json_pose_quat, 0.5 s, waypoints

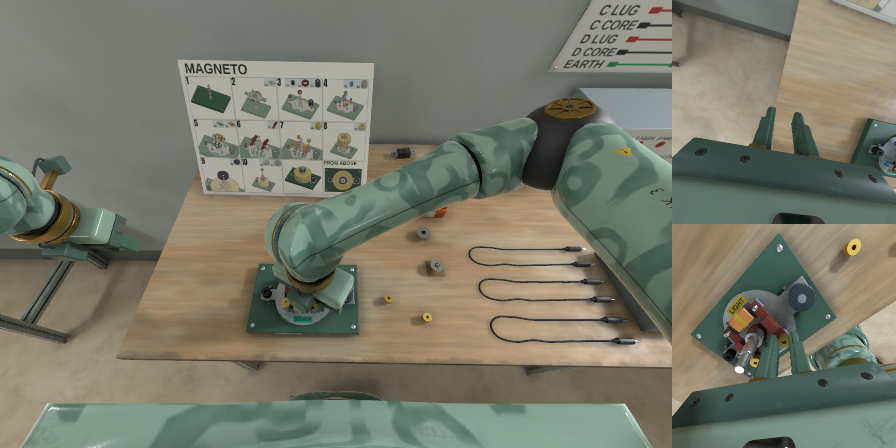R 302 33 68, 0 0 -100, -47 -88 0, 15. L 385 381 121, 27 1 -96, 1 -100 -1, 24. Base. Head 0 55. Camera 141 0 538, 57 0 -82, 0 -100 0
{"right": {"position": [0.302, 0.033, 0.068], "rotation": [0.000, -0.970, 0.245, -0.001], "gripper": 0.015}, "left": {"position": [0.385, 0.381, 0.121], "rotation": [0.003, -0.991, -0.002, -0.134], "gripper": 0.024}, "base": [0.000, 0.000, 0.000], "head": [0.000, 0.962]}

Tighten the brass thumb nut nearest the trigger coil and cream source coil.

{"right": {"position": [0.302, 0.035, 0.069], "rotation": [-0.004, -0.693, 0.721, 0.003], "gripper": 0.000}, "left": {"position": [0.384, 0.381, 0.120]}}
